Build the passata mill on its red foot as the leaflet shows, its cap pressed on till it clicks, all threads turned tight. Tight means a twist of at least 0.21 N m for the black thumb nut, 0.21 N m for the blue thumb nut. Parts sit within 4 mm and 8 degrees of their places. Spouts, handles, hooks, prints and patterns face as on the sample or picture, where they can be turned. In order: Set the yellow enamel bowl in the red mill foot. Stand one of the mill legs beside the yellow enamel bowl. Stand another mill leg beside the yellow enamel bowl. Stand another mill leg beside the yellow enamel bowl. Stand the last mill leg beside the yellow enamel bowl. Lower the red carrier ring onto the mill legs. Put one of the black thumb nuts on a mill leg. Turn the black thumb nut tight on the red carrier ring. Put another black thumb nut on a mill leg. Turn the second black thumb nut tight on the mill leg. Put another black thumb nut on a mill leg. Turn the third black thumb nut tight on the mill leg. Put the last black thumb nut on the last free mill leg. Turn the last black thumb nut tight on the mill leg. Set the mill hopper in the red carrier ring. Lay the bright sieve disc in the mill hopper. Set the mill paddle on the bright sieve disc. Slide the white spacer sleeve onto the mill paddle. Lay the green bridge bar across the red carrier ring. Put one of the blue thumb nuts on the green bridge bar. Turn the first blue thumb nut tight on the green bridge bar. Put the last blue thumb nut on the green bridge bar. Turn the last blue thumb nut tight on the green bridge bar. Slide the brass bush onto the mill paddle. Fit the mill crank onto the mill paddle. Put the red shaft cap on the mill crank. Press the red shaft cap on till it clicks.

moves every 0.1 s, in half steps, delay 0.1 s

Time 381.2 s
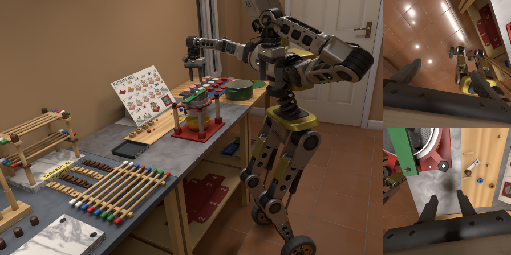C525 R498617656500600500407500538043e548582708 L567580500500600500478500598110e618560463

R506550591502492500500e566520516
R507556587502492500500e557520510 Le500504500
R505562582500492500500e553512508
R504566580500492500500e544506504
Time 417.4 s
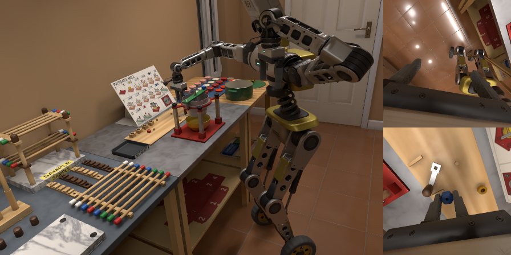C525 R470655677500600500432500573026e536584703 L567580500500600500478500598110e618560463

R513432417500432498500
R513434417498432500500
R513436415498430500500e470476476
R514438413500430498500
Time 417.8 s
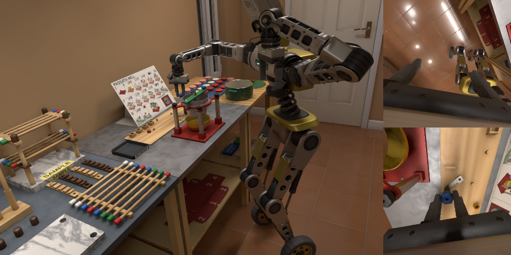C525 R473638656499600500402499521026e531581700 L567580500500600500478500598110e618560463

R516442411500432498500
R516444409500432500500
R514446409500432500500
R515448407498430500500
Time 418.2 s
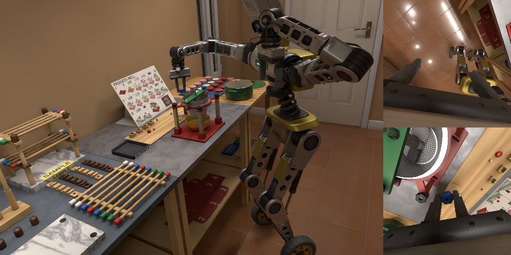C525 R477624637500600500405500468026e523576692 L567580500500600500478500598110e618560463

R515452405498430500500
R515454405500432500500e459468436
R516458403500432500500
R516462403500430500500
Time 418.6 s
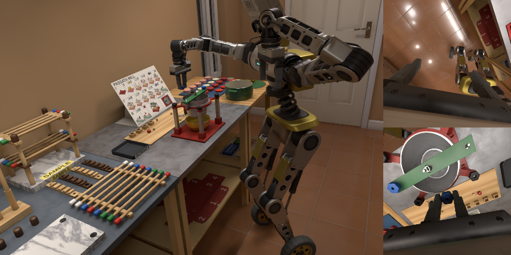C525 R480615618500600500430500428026e513570679 L567580500500600500478500598110e618560463

R514472409500430500500
R512486421498434500500
R509510449498446500500
R505530474500464500500
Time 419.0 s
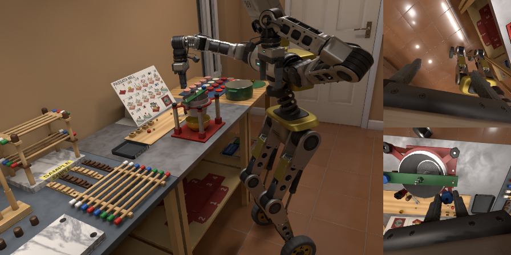C525 R484607596500600500483500402026e506566663 L567581500500600500478500598110e618560463

R501538492500482500500
R500534498
R500518502
hold
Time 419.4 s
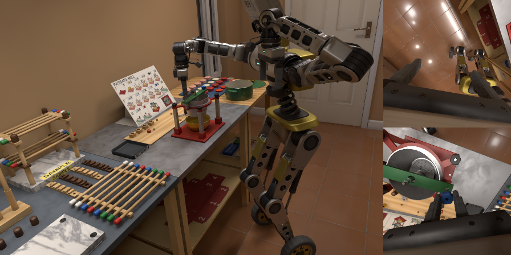C525 R484613592500600500500500400026e505569661 L567580500500600500478500598110e618560463

R500500500
hold
R500502500
R500504500
R500510500
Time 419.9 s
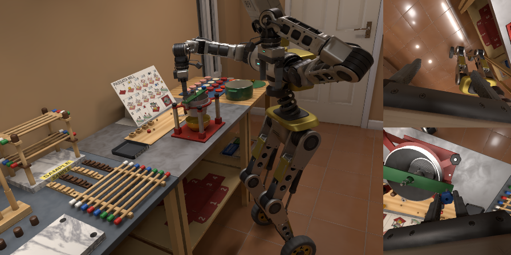C525 R484615592500600500500500400026e505570661 L567580500500600500478500598110e618560463

R500518500
R500522502
R500524502e501502504
R500524500
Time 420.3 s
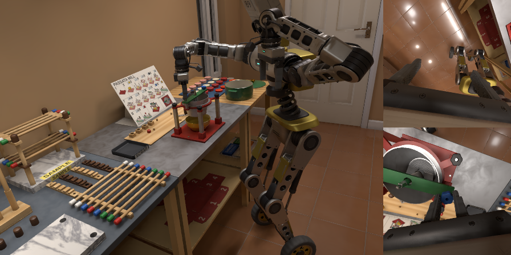C525 R484619593500600500500500400026e504571661 L567580500500600500478500598110e618560463

R500514500
R500506500
hold
hold
R500502500500524500500
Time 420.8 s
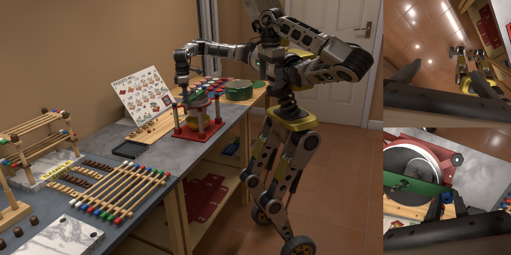C525 R484621593500600500500500400026e504572662 L567580500500600500478500598110e618560463

R500502500500554500500
R500502500500580500500
R500502500500600500500
R500502500500608500500
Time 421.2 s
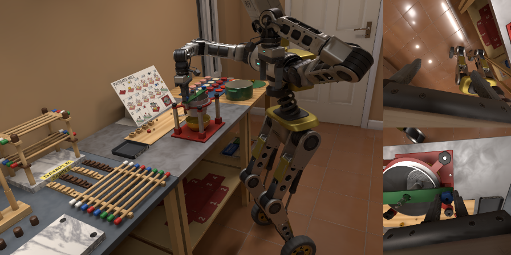C525 R484622593500600500455500411026e504571662 L567580500500600500478500598110e618560463

R500502500500610500500e502488500
R500502500500610500500
R500502500500610500500
R500502500500610500500
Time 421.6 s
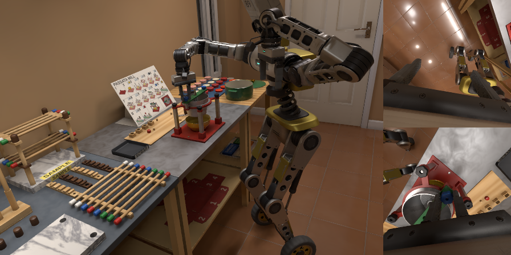C525 R484622593500600500404500474026e505569662 L567580500500600500478500598110e618560463

R500502500500610500500
R498502500500608500500e502488498
R498502500500608500500
R498502500500610502500
